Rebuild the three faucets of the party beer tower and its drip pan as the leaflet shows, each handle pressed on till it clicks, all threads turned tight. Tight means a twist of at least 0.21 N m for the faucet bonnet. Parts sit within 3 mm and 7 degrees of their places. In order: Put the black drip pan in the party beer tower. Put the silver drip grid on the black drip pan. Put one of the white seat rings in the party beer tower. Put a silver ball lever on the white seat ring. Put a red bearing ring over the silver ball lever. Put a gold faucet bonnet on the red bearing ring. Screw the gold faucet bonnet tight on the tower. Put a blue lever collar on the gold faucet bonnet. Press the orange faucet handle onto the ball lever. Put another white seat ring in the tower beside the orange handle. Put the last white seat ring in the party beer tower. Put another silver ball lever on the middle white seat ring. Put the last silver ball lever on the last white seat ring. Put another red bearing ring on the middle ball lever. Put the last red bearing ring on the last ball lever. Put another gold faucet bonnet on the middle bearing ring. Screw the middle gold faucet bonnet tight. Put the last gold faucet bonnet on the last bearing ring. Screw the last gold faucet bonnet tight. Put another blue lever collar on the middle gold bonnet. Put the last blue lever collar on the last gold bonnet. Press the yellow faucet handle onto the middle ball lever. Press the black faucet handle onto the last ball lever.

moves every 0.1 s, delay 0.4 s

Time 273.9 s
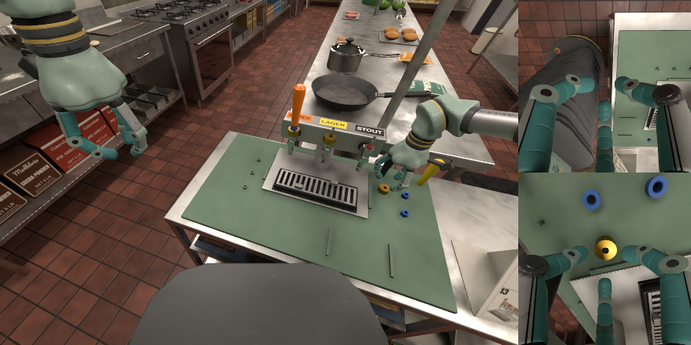C549 R608630357500600500409500459044t500470647i526515646m474515646e628546293 L447561318500600500483500598028t500522647i519489646m481489646e385521290 E500548

R500514497500499500500
R500518498
R500519498
R500517499
R500512499
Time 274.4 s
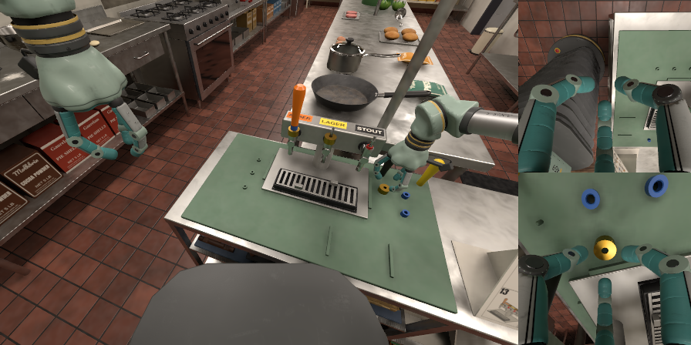C549 R608631357500600500409500459044t500470647i526515646m474515646e628547293 L447561318500600500483500598028t500522647i519489646m481489646e385521290 E500548

R499508499
R499503499
hold
hold
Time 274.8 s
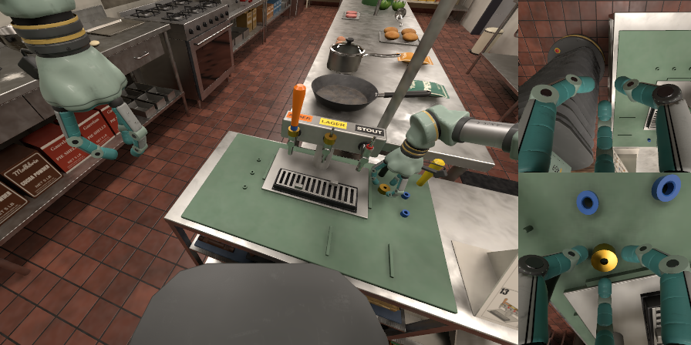C549 R608637357500600500409500458044t500470647i526515646m474515646e627551294 L447561318500600500483500598028t500522647i519489646m481489646e385521290 E500548

R500499499500499500500t500504500i497499500m503498500
R500499499500498500500t500505500i492495500m508495500
Rt500505500m503498500
R499498498500497500500t500505500i497498500m504498500
R499498498500497500500t500501500m501499500
